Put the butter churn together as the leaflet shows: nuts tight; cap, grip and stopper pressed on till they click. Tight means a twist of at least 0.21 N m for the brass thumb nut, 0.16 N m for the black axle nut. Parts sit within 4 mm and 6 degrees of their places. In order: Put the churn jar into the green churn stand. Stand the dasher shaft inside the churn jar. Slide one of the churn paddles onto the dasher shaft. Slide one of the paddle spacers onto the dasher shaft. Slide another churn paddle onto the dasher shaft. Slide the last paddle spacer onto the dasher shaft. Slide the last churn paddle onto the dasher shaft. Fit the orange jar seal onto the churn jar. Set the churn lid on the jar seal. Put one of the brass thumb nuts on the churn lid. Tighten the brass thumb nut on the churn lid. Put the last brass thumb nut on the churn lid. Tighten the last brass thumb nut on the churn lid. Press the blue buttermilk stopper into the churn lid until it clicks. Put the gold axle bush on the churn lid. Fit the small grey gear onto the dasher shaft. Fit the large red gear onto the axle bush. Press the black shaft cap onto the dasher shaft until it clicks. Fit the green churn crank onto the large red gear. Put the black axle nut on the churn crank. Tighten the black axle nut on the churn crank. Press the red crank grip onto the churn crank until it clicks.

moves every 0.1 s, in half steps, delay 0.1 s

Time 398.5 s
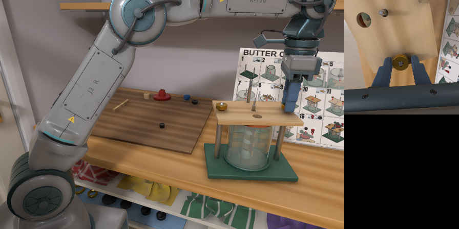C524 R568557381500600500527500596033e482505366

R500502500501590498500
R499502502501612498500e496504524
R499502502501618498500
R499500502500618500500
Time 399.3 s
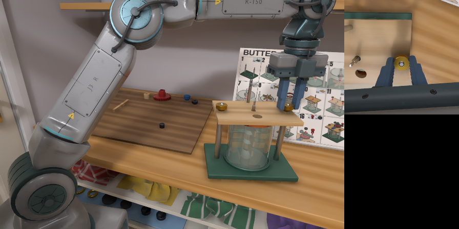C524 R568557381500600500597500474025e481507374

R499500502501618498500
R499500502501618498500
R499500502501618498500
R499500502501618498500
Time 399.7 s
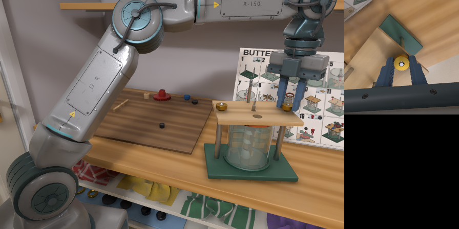C524 R568557381499600500545500411025e481509378

R499500502501616498500e500514527
R499500502499616497500
R499498502499618497500
R499498502501618498500
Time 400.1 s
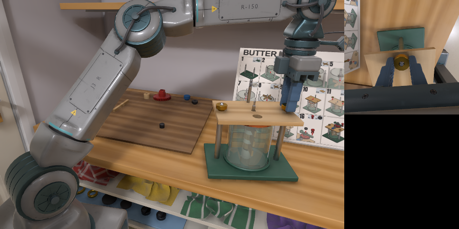C524 R568557381500600500474500403025e481512383

R499498502501618498500
R499498502501616498500
R499498502501616498500e505518525
R499498502501618498500
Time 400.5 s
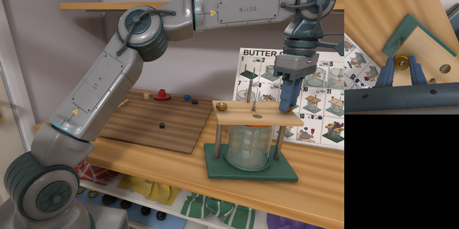C524 R568557381499600500407499463025e482516388

R499498502501618498500
R499498502501618498500
R499498502501618498500e505522523
R499498502499618497500
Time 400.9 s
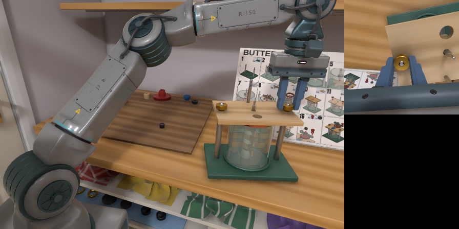C524 R568557381499600500407499535025e484520392

R499498502499616497500
R499498502499616497500
R499496504499602497514e505518516
R499496504499526497508
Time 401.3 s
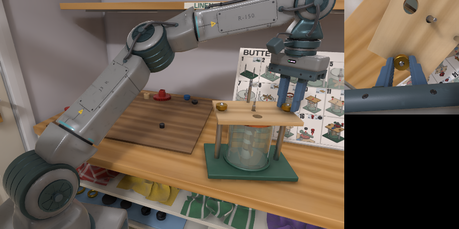C524 R568557381499600500470499595026e485524395

R497498501500440500500
R499500496500392500500e492482485
R501500498500382500500
R500500500500382500500
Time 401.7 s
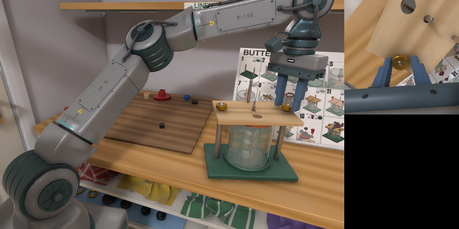C524 R568557381500600500429500571033e484521393

R501500498499382502500
R501500498499382502500e495482484
R500500500500382500500
R500500500500384500500
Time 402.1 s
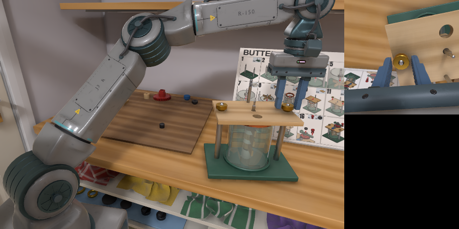C524 R568557381500600500400500495033e482516389

R501500498500384500500
R500500500499382502500e496486480
R500500500499382502500
R500498500499384502500
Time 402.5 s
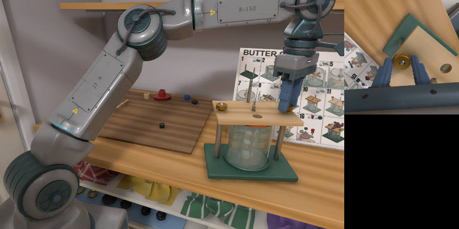C524 R568557381500600500437500422033e482513385

R500498500500384500500
R500500500500382500500e495488482
R498500499500382500500
R500500500499382502500
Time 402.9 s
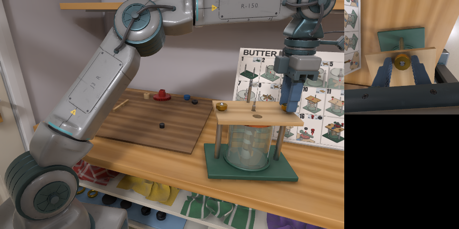C524 R568557381500600500515500401033e481510380

R501498498500384500500
R500500500500384500500
R500500500500382500500
R500500500497382501500e501494485
